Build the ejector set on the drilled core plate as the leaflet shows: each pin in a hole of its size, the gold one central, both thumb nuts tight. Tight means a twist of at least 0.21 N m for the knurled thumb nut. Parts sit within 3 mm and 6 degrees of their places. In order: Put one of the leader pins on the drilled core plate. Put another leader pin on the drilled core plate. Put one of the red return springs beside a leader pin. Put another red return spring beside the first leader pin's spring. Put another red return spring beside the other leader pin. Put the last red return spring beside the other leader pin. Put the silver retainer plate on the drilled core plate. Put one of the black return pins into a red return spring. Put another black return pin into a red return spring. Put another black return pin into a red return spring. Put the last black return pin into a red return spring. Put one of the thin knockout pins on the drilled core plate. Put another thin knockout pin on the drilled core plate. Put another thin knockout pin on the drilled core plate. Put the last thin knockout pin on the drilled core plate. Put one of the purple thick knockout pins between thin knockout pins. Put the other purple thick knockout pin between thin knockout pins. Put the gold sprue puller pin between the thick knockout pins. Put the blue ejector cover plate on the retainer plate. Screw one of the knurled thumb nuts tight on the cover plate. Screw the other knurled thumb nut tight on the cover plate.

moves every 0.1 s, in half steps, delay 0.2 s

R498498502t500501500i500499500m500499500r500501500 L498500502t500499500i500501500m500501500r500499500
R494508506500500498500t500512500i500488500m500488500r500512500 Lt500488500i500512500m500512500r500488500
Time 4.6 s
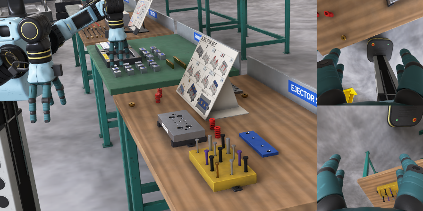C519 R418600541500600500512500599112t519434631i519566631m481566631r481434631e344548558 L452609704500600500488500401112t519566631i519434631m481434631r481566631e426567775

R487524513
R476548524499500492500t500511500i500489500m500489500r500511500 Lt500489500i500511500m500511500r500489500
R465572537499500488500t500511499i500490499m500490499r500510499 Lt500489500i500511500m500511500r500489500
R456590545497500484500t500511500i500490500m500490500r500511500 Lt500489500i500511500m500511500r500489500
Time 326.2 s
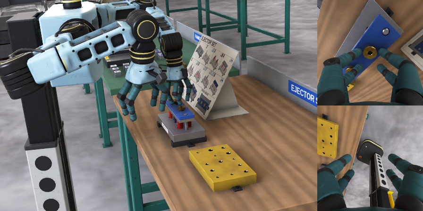C519 R483600527492599511419500442070t519456631i519543631m481543631r481457631e415566507 L509642662507600496544500590031t519524631i519476631m481477631r481523631e480565733

L499498504500486500500t500496500i500505500r500496500
L496500493500558500500t500496500i500502500m500504500r500496500
L494500486500612500500t500498500m500501500r500499500
L490500485500638500500t499497499i500507498m500505499r500495498e503490497
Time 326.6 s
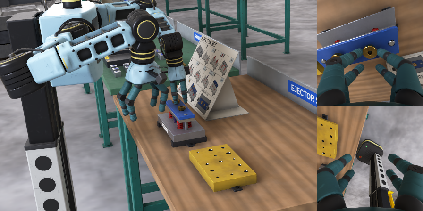C519 R483600527492599511419500442070t519456631i519543631m481543631r481457631e415566507 L510642663508600499514500599024t519519631i519479631m481481631r481519631e480566733

L486500485498644499500t499493497i500514495m500510496r500489496e503484497
L483500489498646499500t500491496i500518493m500514494r500486494e503484497
L479498492498646499500t500491497m500511496r500489496e501494498
L478498496500646500500t500490497i500518494m500507498r500493498e502494499
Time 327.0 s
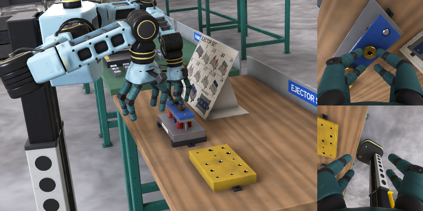C519 R483600527492599511419500442070t519456631i519543631m481543631r481457631e415566507 L509642661505600494573500568021t518518630i519480631m481487629r481512629e480564732

L477498500500646500500e500498500
L476498503500646500500e503494497
L477498508500646500500e502494499
L480500513500646500500e503492497
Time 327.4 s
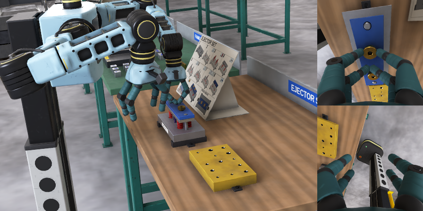C519 R483600527492599511419500442070t519456631i519543631m481543631r481457631e415566507 L505642659499600492600500492021t519518630i519481631m481493627r481506627e480564732

L481498515500646500500e501492498
L484498518500646500500e503494497
L487498521499646502500e501492498
L493500523499646502500e504494495
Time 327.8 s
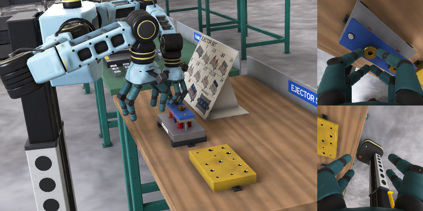C519 R483600527492599511419500442070t519456631i519543631m481543631r481457631e415566507 L502642661494600495562500422021t519519630i519482631m481493627r481506627e480562732

L497500524500646500500e504490495
L501498523500646500500
L506498523500646500500
L508500521500646500500
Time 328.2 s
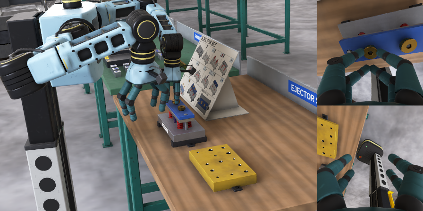C519 R483600527492599511419500442070t519456631i519543631m481543631r481457631e415565507 L501642664492600501485500401021t519519631i519482631m481493627r481506627e481561731

L511500518500646500500
L514500515500646500500
L517498511500646500500
L519498508500646500500e501486496
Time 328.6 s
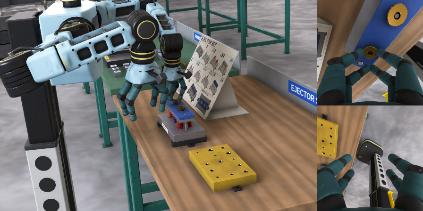C519 R483600527492599511419500442070t519456631i519543631m481543631r481457631e415565507 L503642667496600507417500444021t519519631i519482631m481493627r481506627e481560731

L520498504500646500500e502484494
L519500499500646500500e505484491
L516498494500646500500e504486493
Re500494500 L515500490500646500500e504490495
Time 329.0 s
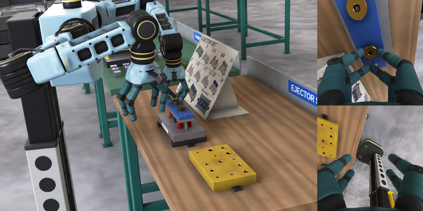C519 R483600527492599511419500442070t519456631i519543631m481543631r481457631e415567507 L507642668502600508403500523021t519519631i519482631m481493627r481506627e481558730

L511500491500624500500t500495498i499509497m500502499r500498499
L506498493500584500500t500501500i500501500m500499500r500500499
L502498499500544500500t500503500i500498500m500498500r500502500
Lt500505500i500497499m500496500r500504500
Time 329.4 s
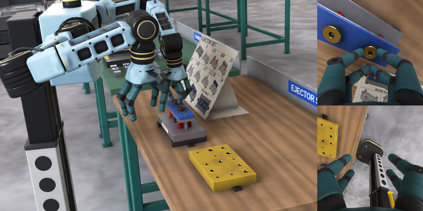C519 R483600527492599511419500442070t519456631i519543631m481543631r481457631e415566507 L509642666507600504450500586022t519519630i519480631m481493627r481506627e482557730

L499500502i500497499m500496500r500505500
Lt500501500
hold
Lm500493502r500508502
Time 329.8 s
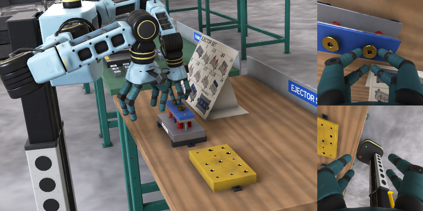C519 R484600527492599511419500442070t519456631i519543631m481543631r481457631e415566507 L510642666507600504456500590030t519523630i519477631m481489627r481510627e482557730

Lt500500501m500491503r500509503
Lm500491503r500509503
L494500505500476500500t500501500m500493502r500507502
L491498510500436500500
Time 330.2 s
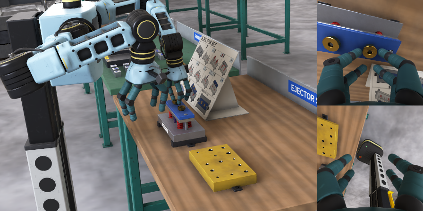C519 R483600527492599511419500442070t519456631i519543631m481543631r481457631e415566507 L510642666507600504456500590030t519523631i519477631m481481630r481519629e482557730

L488498513501398498500
L485498514501374498500
L482500511501366498500
L479500508500364500500e499506502
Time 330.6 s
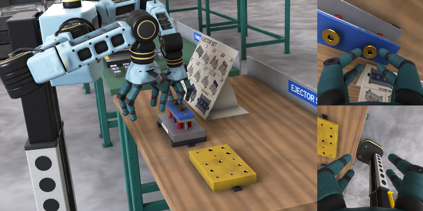C519 R483600527492599511419500442070t519456631i519543631m481543631r481457631e415566507 L508642667505600507421500562031t519524631i519476631m481477631r481523630e482558730

L477500506500364500500
L479500502500364500500
L478500498500364500500
L481500494501364498500
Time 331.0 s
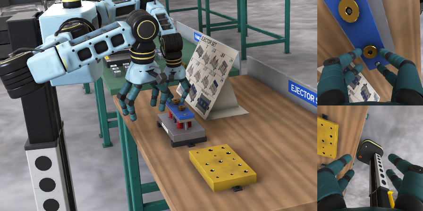C519 R483600527492599511419500442070t519456631i519543631m481543631r481457631e415566507 L505642668500600508400500499031t519524631i519476631m481477631r481523630e481559730

L482500491501362498500e499506502
L484498489501362498500
L486498485500362500500
L488500484500364500500
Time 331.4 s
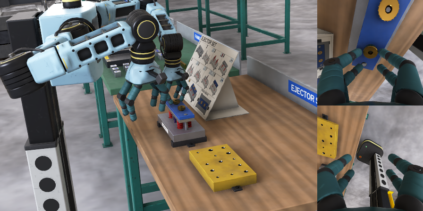C519 R483600527492599511419500442070t519456631i519543631m481543631r481457631e415565507 L502642667494600506436500423031t519524631i519476631m481477631r481523630e481561731

L493500481500364500500
L499500483500364500500e499506504
L501500482500364500500e499506502
L505498483500364500500e498500501
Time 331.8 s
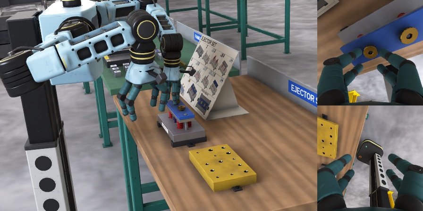C519 R483600527492599511419500442070t519456631i519543631m481543631r481457631e415565507 L501642663491600500508500400031t519524631i519476631m481477631r481523630e481563731

L508498486501364498500
L512498487501362498500
L513500491501362498500
L514500494498362499500
